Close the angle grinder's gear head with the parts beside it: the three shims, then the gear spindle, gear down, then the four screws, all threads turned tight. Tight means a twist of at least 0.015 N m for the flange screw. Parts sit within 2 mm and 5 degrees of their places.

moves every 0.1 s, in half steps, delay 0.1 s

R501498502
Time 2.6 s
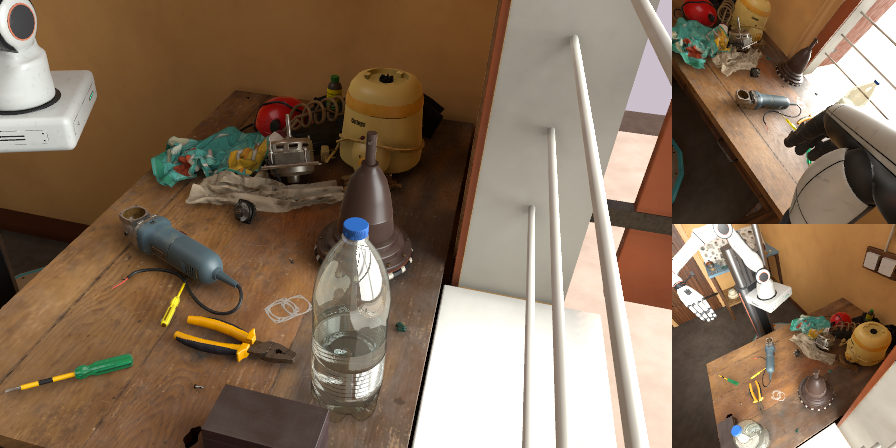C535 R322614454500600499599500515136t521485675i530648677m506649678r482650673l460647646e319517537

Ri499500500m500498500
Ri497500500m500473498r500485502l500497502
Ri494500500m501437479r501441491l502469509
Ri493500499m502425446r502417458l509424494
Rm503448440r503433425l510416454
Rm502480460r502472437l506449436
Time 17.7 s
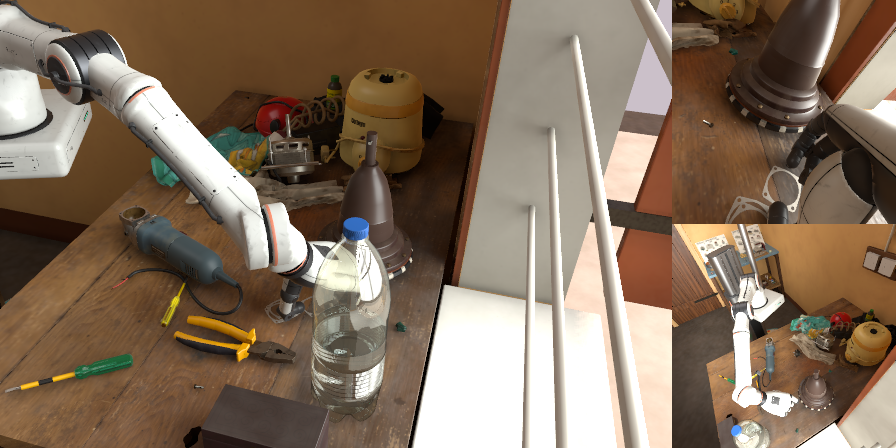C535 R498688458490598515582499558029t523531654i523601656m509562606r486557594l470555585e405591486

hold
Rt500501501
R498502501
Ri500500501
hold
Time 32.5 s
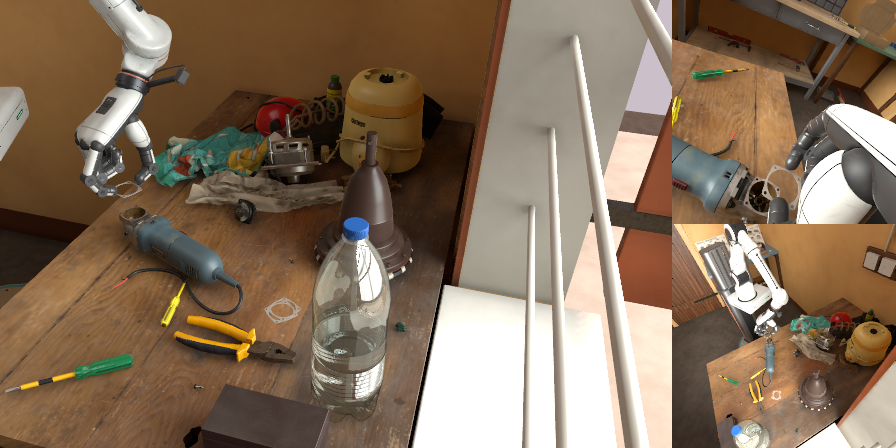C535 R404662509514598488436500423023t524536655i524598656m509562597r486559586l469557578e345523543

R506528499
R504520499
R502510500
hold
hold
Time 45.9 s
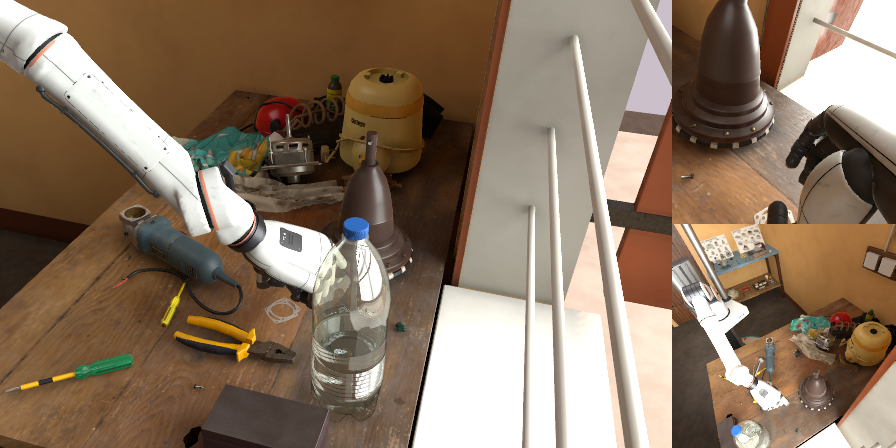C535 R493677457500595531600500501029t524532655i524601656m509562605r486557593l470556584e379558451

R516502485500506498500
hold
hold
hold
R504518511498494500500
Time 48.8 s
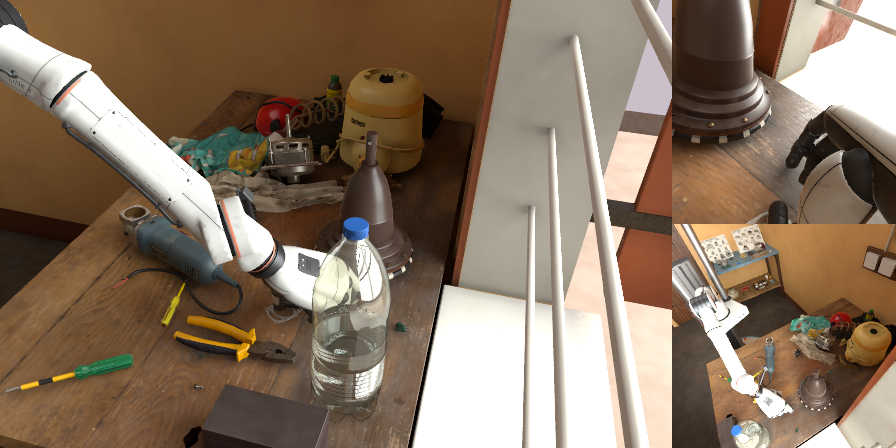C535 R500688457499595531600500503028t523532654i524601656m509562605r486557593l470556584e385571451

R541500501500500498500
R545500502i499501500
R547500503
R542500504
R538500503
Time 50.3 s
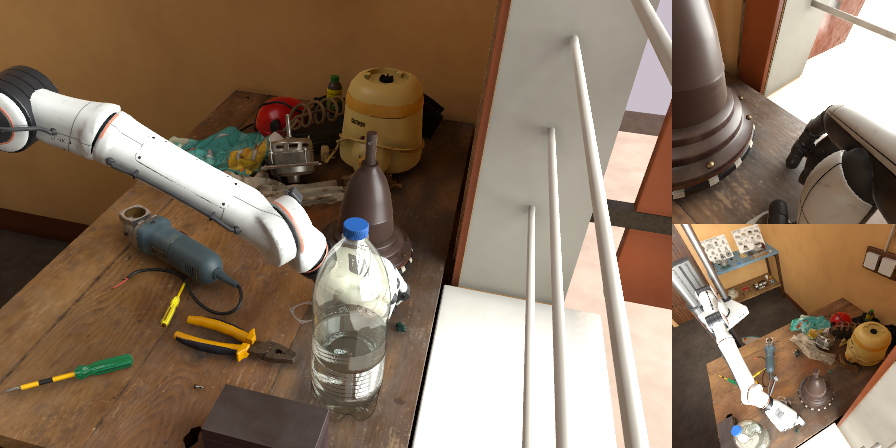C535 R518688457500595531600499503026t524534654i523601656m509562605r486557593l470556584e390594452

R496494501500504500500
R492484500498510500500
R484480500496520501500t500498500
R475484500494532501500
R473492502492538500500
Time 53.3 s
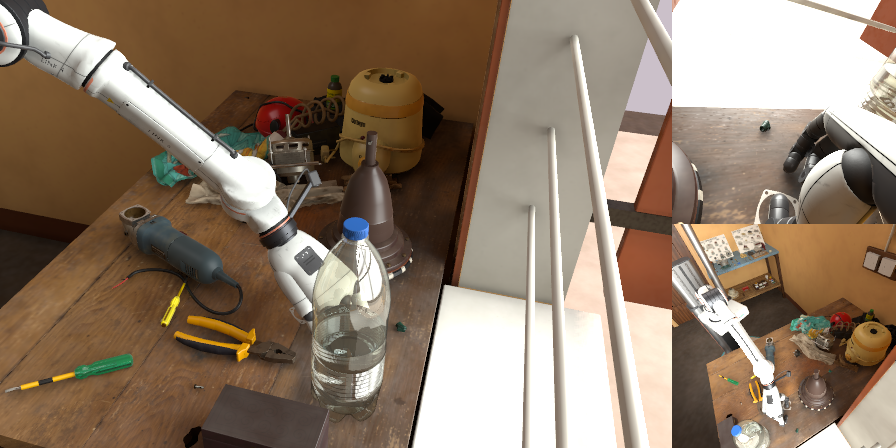C535 R510687450524595519565499424016t524540655i525593657m509562605r486557593l470556584e386568465

Rt500502499i500495498m500500497r500500497l500500498
R498498500t500498500i500499500m499500500r500500501l500500501
Rt500501501i500501501m500500501r500500501l500500501
Rt500500501m500500502
R498500500
hold
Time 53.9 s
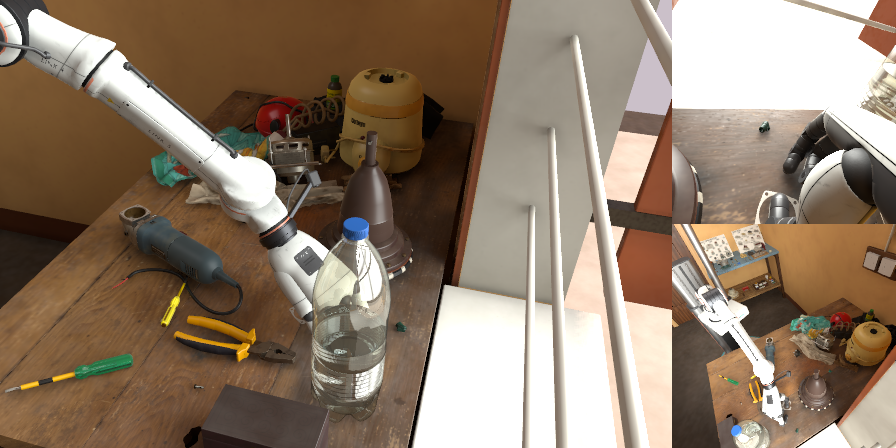C535 R511688450524595519565499424015t524541655i525592657m509562605r486557594l469555585e386568465

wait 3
R498500501
hold
hold
R498500500
hold
hold
R501500496
R506500491
R514500483i499501500
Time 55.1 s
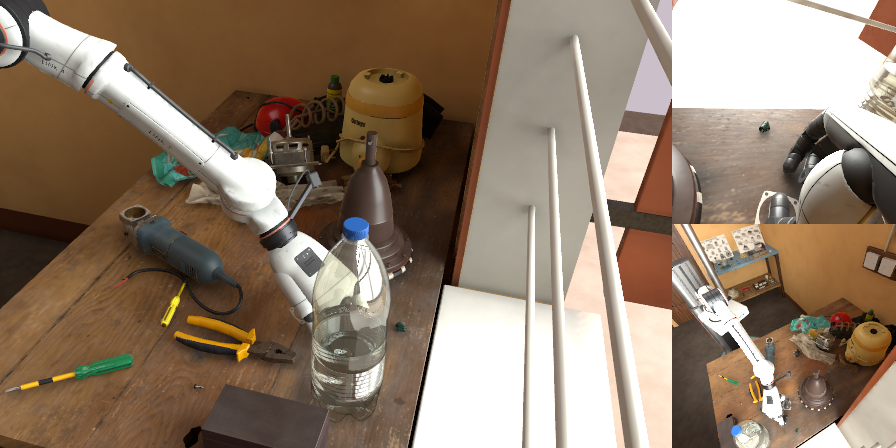C535 R511688450524595519565499424015t525541655i525592657m509562605r486557594l469555585e386569465

R520500474
R520500474i499501500
R516500477500500500500
R509498486t499500500
hold
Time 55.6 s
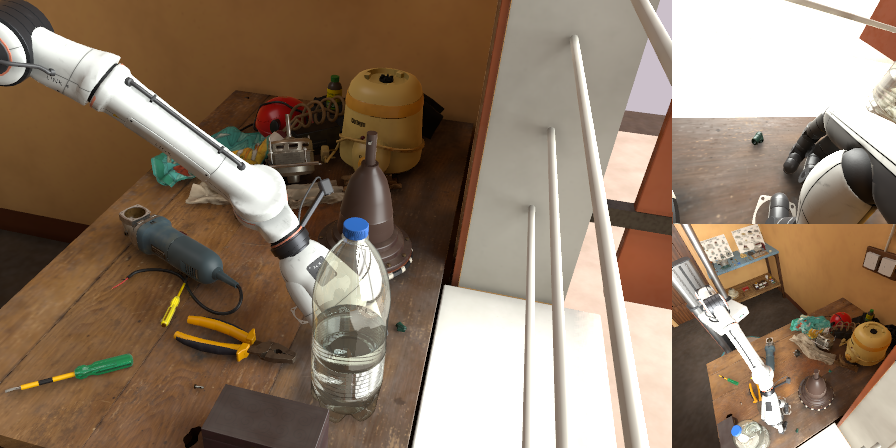C535 R516688444523595520565500424015t524541655i524592656m509562605r486557594l469555585e388574462

R500500498
hold
hold
hold
R487488513495494505500t499494501i499507499
R476478525491488510500t499490500i498512499
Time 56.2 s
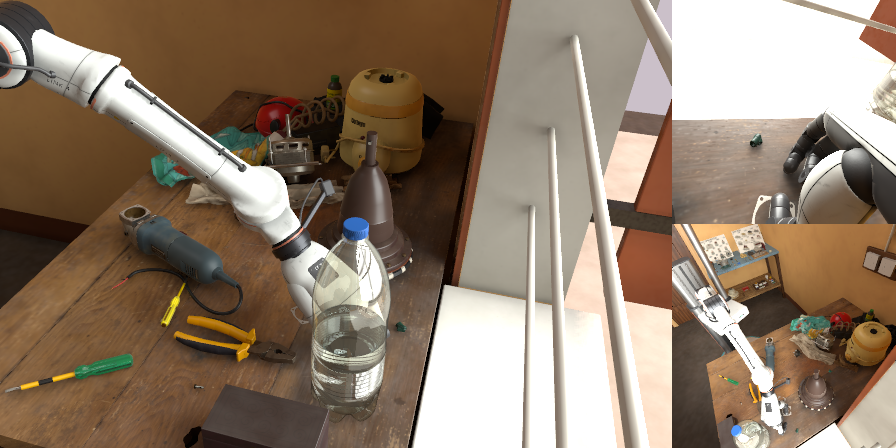C535 R516688444523595519566499425015t524541654i524593656m509562605r486557594l469555585e388573463

R472476532489486512500t499491501i499508500
R468486532489486512500t500496500i500502501
R479494522492490508500
Ri500499500
R498498500t500501500
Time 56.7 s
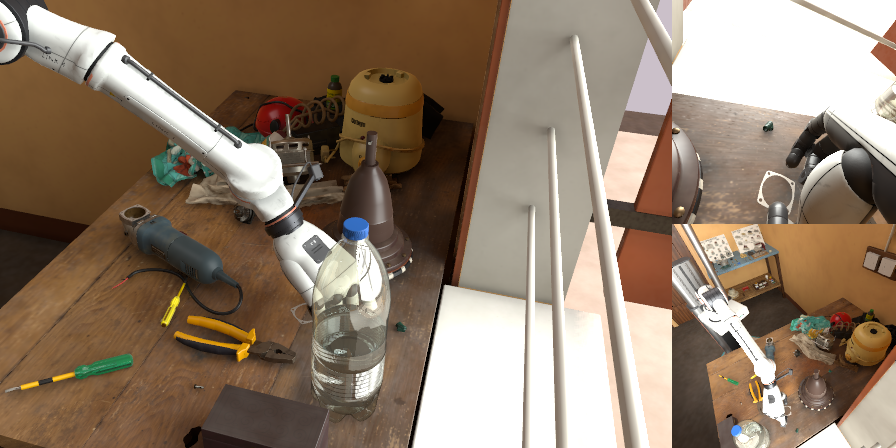C535 R509685450513598512573499432029t523531655i523602657m509562605r486557594l469555585e386568466

hold
hold
R500498502500494500500
R499500504500488500500
R499510504502490500500
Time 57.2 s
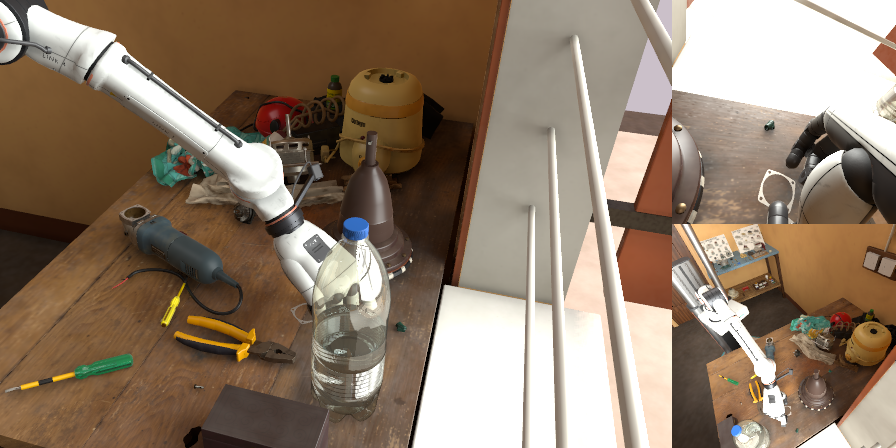C535 R509685451512598513575499434028t523532655i523601656m509562605r486557594l469555585e386568466

R500516502
R498512500
hold
hold
hold
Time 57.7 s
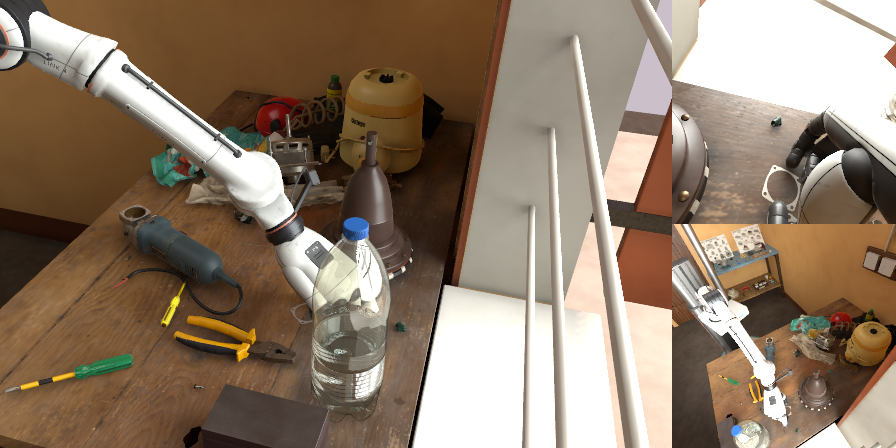C535 R509688451512598514577500437028t523532655i523601656m509562605r486557594l469555585e386569465

R498500501
hold
R500502502
R500504500
R498504500
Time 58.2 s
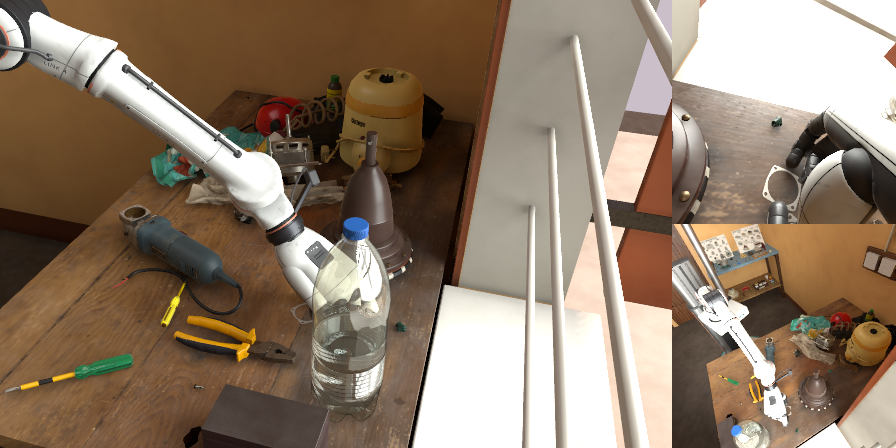C535 R509688451512598514577500437028t523532655i523601656m509562605r486557594l469555585e387570465

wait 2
Rt501507500i500495500
hold
Ri501495500
Rt500499500i500499500
Rt500501499i500498499m500500497r500500497l501500498
Rm500500495r500500496l501501496
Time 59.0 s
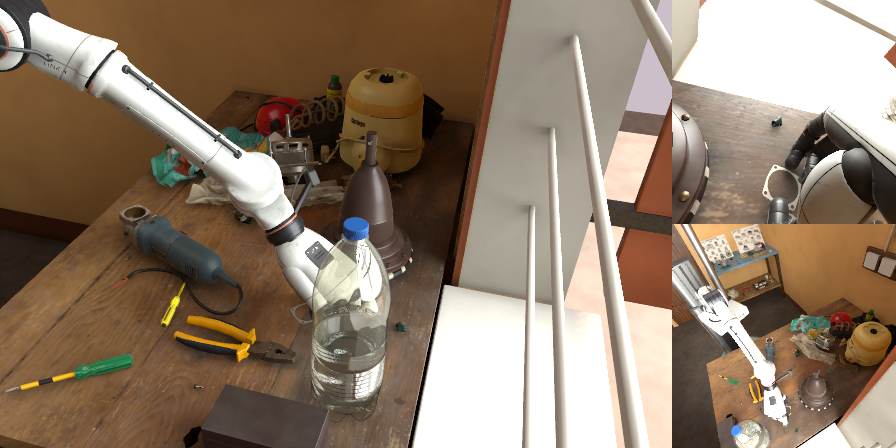C535 R509688451512598514577500437023t524535654i524598656m509562605r486557593l470556584e387570465

Rt500502500r500500496
R498486500m500500496r500501496l500501497
R498456500
R498416500m500500497r500501497l500500498
R498388500
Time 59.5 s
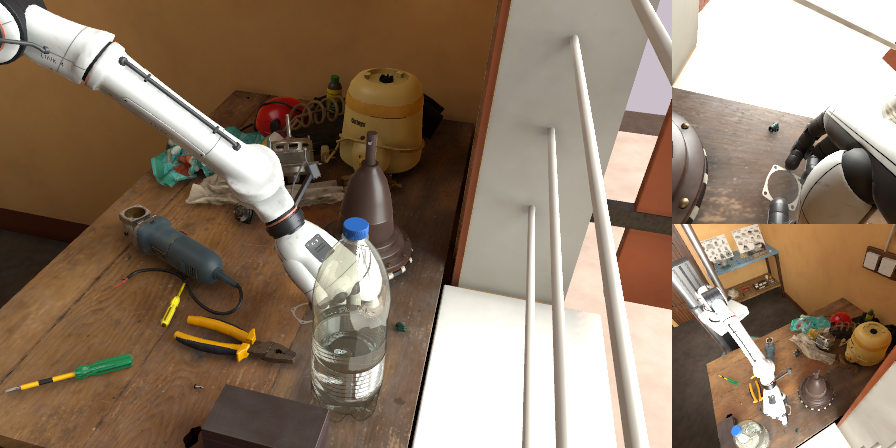C535 R509679451512598514577500436023t524535655i524598656m509562598r486558587l469557579e384564465

R493374504500502502500
R481374512501506502500
R462396524502514500500
R437440535500526502500
R415476546499534504500
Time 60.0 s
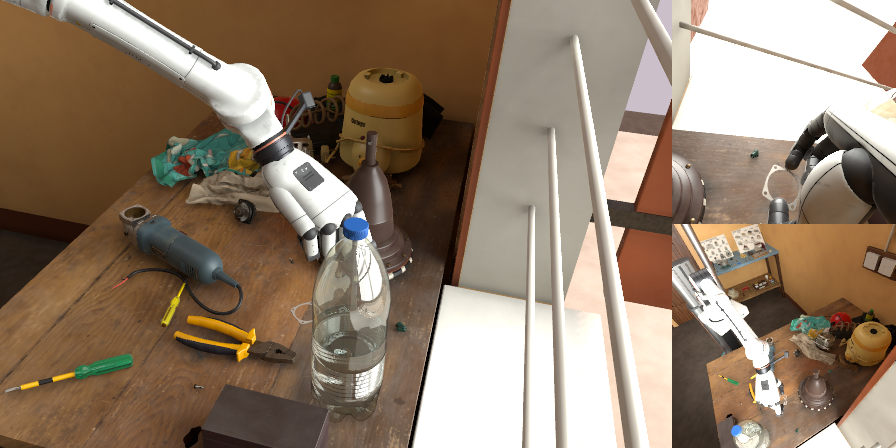C535 R501652455514598513569500428023t524535655i524598656m509562597r486558586l469557578e373544469

R403492554500540502500
R394498559500544502500
R389500564499548504500
R384500565499550504500
R382500567499550504500
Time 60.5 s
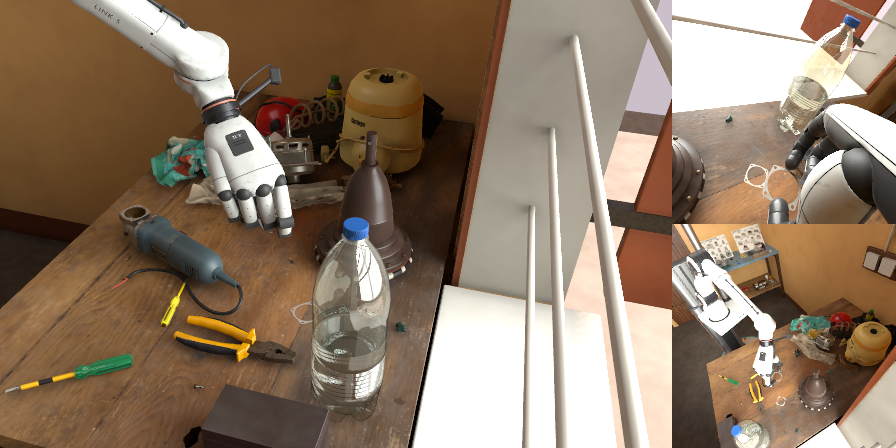C535 R473651472519598507533500406023t524535655i524598656m509562597r486558586l469557578e360532482

R384500565499550504500
R382500567499550504500
R382500565499550504500
R382500565501550506500
R382502565501550506500
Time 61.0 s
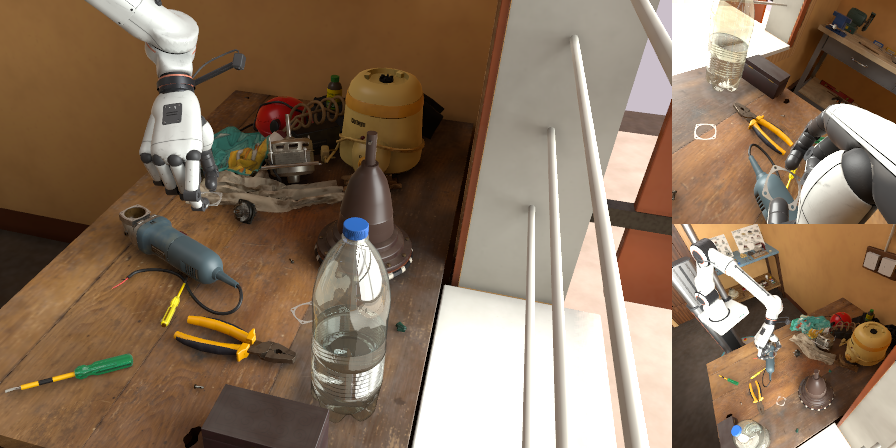C535 R441651489520598497486500401023t524535655i524598656m509562597r486558586l469557578e352528492

R384502565501550504500
R384502565501550502500
R382502567501552504500
R397522556503544505500
R427556539503530505500
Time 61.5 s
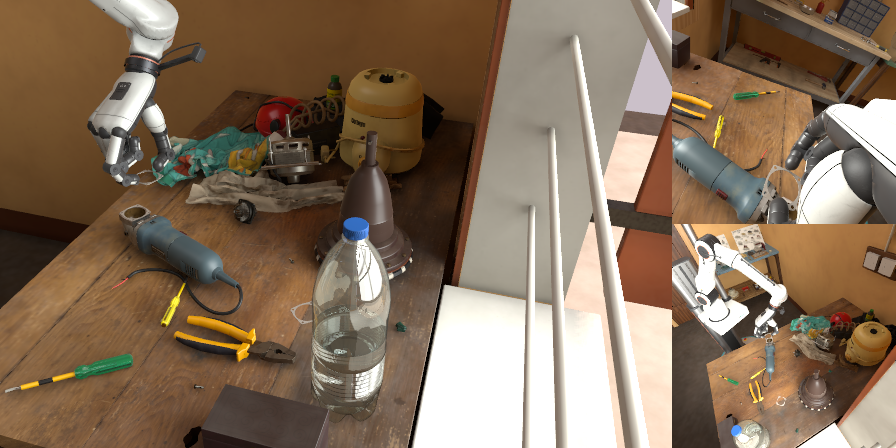C535 R411652506517598489444500417023t524535655i524598656m509562597r486558586l469557578e347527500

R454574520501520504500
R480570508
R494546501503502503500
R499520498
hold
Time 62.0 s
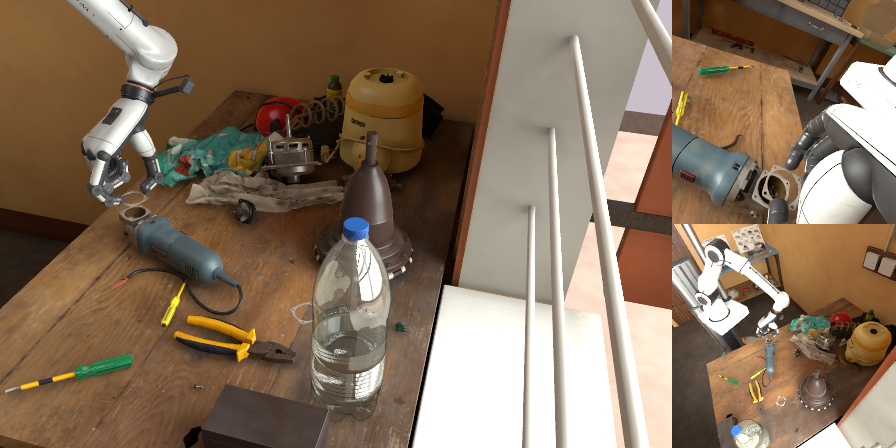C535 R405667509514598488437499423023t524535655i524598656m509562597r486558586l469557578e353533505

hold
hold
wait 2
R499498496
hold
hold
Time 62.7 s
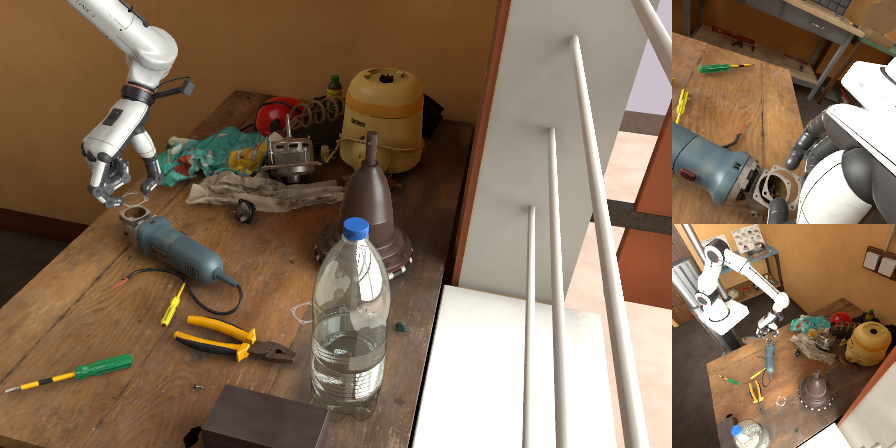C535 R405667509514598488437500422023t524535655i524598656m509562597r486558586l469557578e353533505

hold
R501510494501500494500
R502520490503500488500
R500524492502500490500
R499520496
R499512498
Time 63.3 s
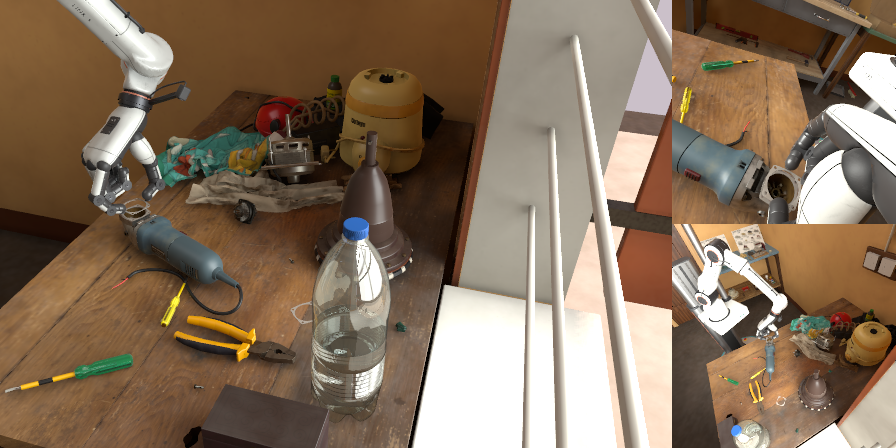C535 R406672508520597489437504423023t524535655i524598656m509562597r486558586l469557578e353534505

hold
hold
Ri500499500
Rt500501500
Rt500499500i500501500
Rt500498500
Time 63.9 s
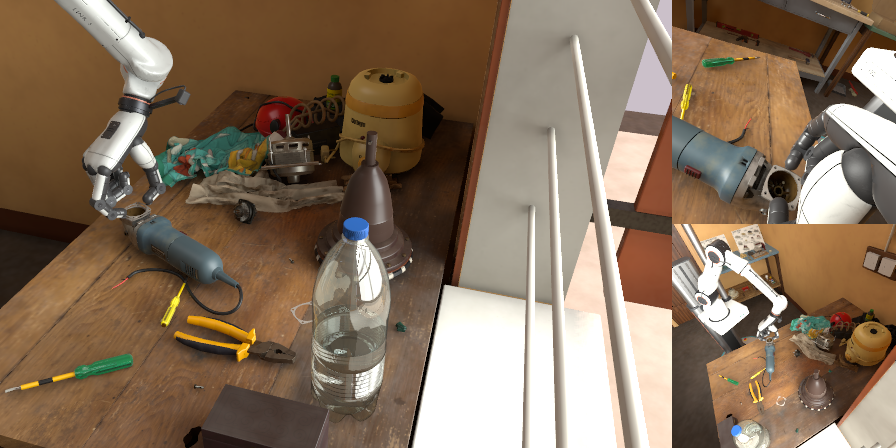C535 R406673508520597489437504422023t524535655i524598656m509562597r486558586l469557578e353534505

Rt500497500i500502500
Rm500500504r500500503l500500502
Rm500500506r500498504
Rm500500506r500498504l500500502
Rm500500504r500500503l501500502
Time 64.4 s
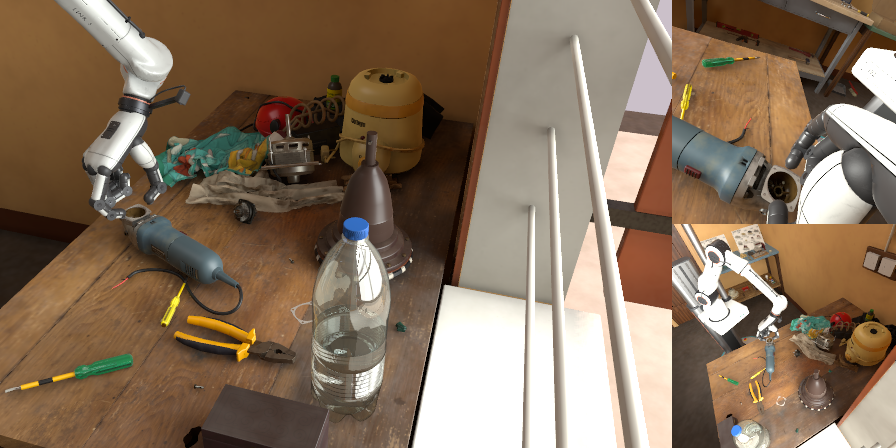C535 R406673508520597489437504422027t524533655i524600656m509562602r486557589l469557580e353534505

Rr500500503l501500502
Rl500500502
Rm500500501r500500502l500499502
hold
Rt499499502i499502502l501499501
Rt497497505i498504506l501500501
hold
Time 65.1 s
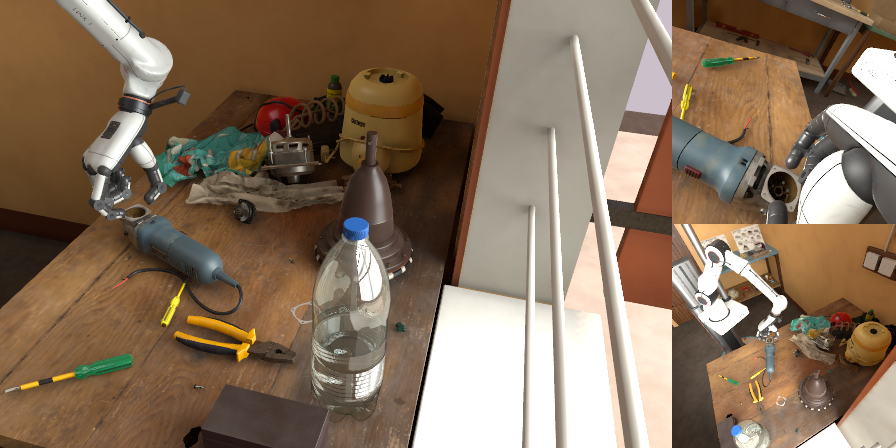C535 R406673508520597489437504422029t523532656i523602658m509562606r486557594l470555584e353534505

hold
Rt500499501
hold
Rt501499501
R500498498500500502500
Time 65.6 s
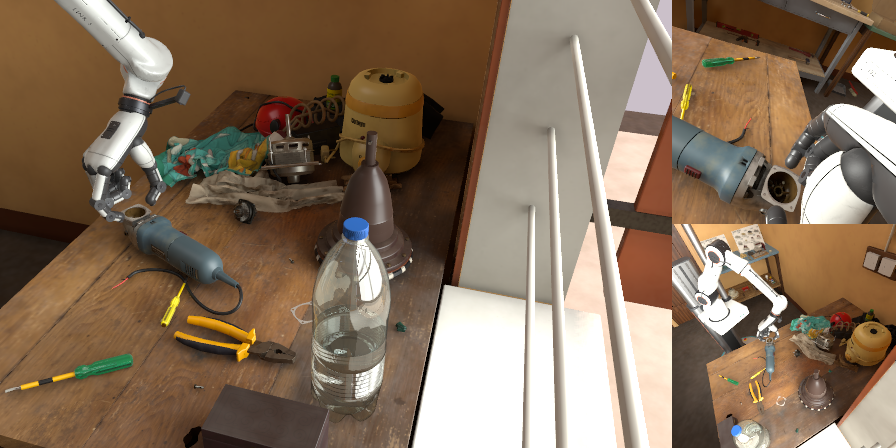C535 R406673508520597489437504422033t522529660i522604662m509562606r486557594l470556584e353534505

R500498498499500506500
R500496498500500508500
R500496500501500506500
hold
hold
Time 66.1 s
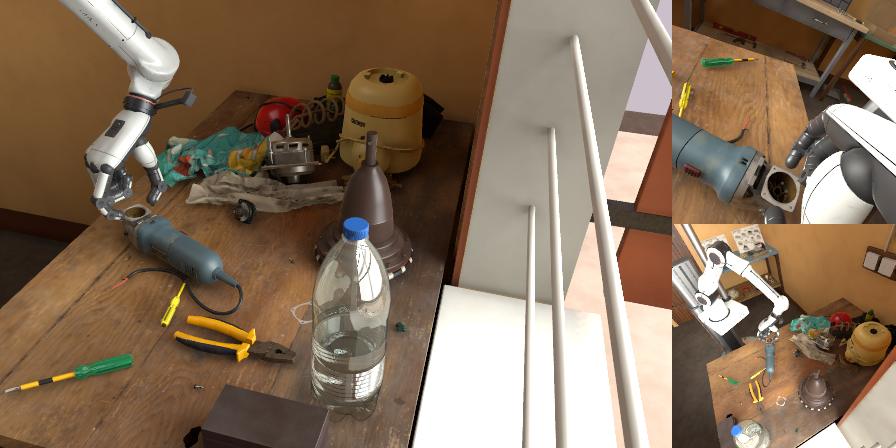C535 R406672508515598489437501422033t522528661i522604662m509562606r486557594l470556584e355535505

hold
Rt500502499i500499500
Rt500505499i501495499m500500498r500500498l500500499
Rt500502498i500499500m500501500r499500500l500499500
Rt500504499i500496499m500500498r500500498l500500498
Rt501507498i501493498m500500495r500500496l501501496
Rt501509498i502491497l501501496
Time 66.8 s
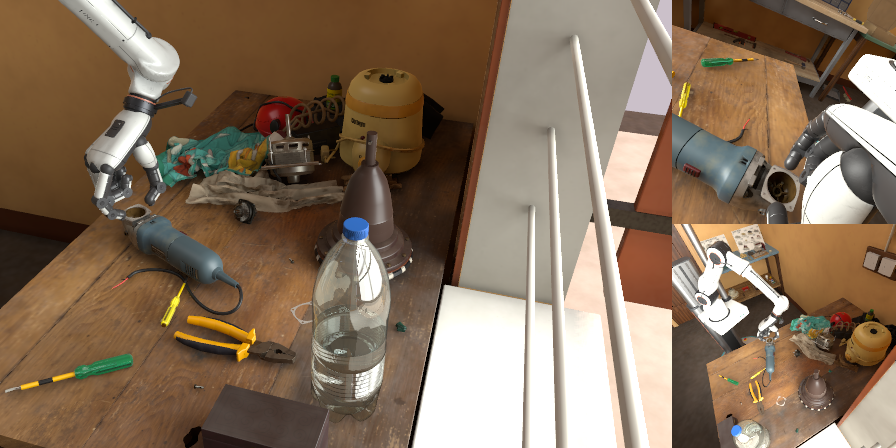C535 R406672508515598489437501422024t522535659i523598661m509562602r486557591l470556582e355535505

Rm500500495r500500496l501501496
Rt501503496i501497495m500500496r500500496l501501497
Rt500491498i499509498m500500506r500501505l500499502
Rt500490500i499510500m500500508r499501505l500499503
Rr499501505
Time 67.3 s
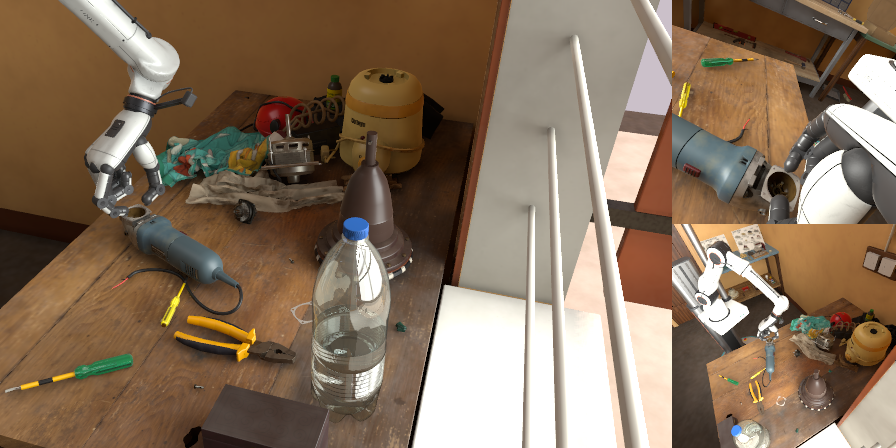C535 R406672508515598489437501422026t523534655i524600657m509562604r486557592l470556581e355535505

Rr500500502l500500503
hold
hold
Rl501500501
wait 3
R499500496t500501500i500499500
R499502496t500505499i500495499m500500498r500500498l500500499
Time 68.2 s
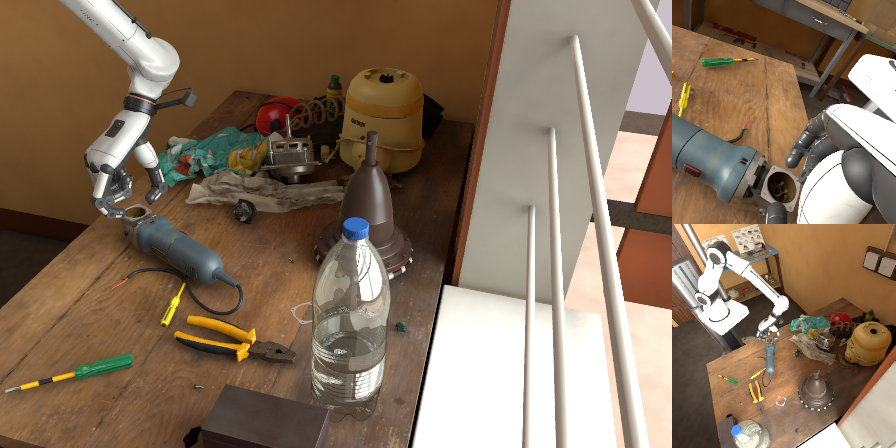C535 R406672508515598489437501422029t523531656i523602657m509562605r486557594l470556584e355535505

Rt500501500i500499500m500499500r499500500l500500501
Rt500504499i500496499m500500498r500500498l500500499
Rt500500499i500501500m500500501r500500501l500500501
hold
Rt500498500i500503500
Rt500498500
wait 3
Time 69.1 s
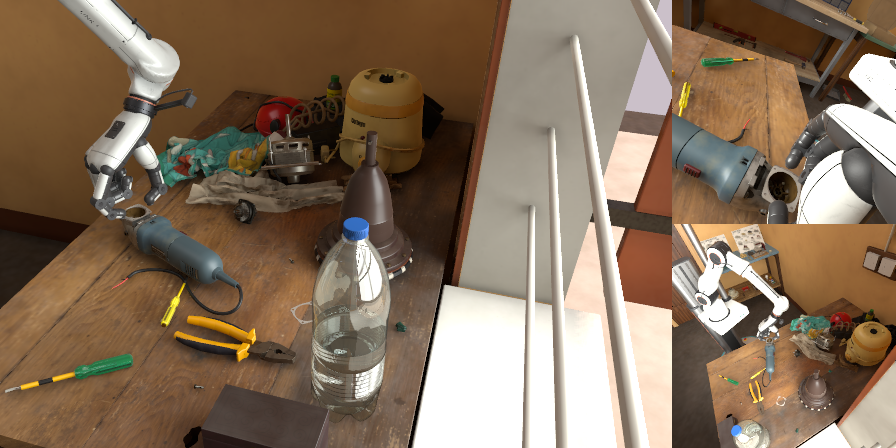C535 R406673508515598489437501422027t523533655i524601657m509562605r486557594l469556585e355535505

R498496500
hold
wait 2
R501468496
R509440490500496500500
R545444467500480500500
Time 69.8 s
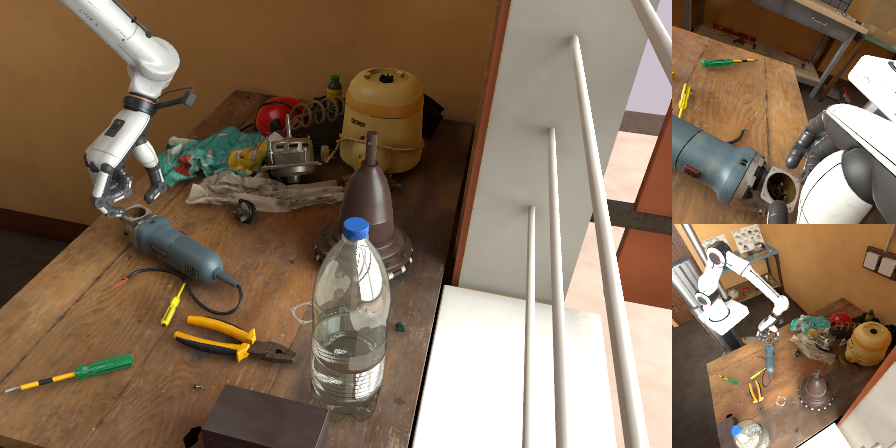C535 R407668508515598489437501422027t523533655i524601657m509562605r486557594l469556585e352532503

R581468441498464501500
R603492427498456501500
R608502424500454500500
R610506423499452498500
R610506423499450498500
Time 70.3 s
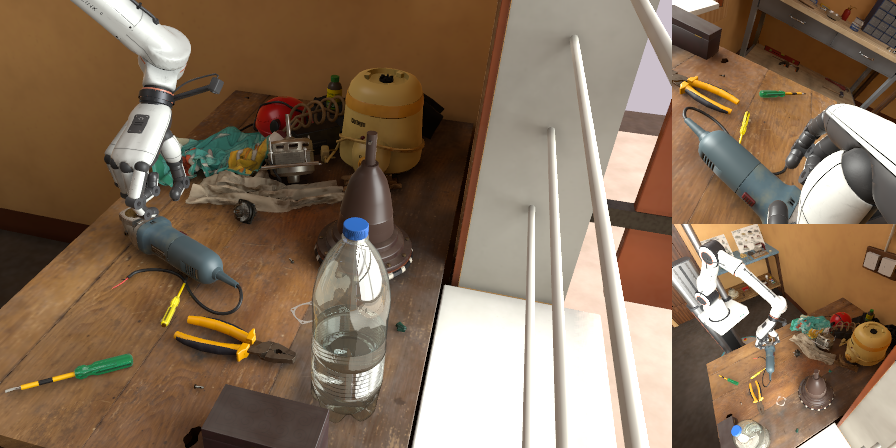C535 R431663492516599495469500405027t523533655i524601657m509562605r486557594l469556585e357532495

R610508425499450496500
R610506423499450496500
R608506424499452496500
R610506425499452496500
R610506425499452496500
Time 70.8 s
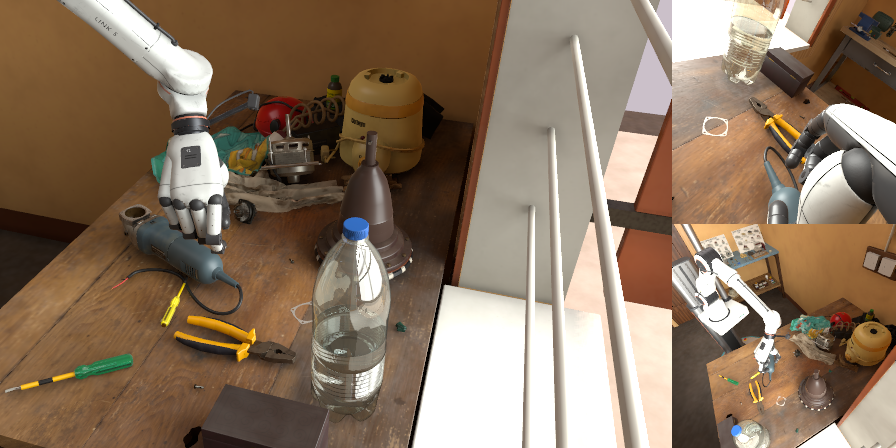C535 R461665472516599503514501401027t523533655i524601657m509562605r486557594l469556585e365537484

R608506424499452496500
R601512429499456496500
R594520433499460496500
R559538456499474494500
R525548481499488494500
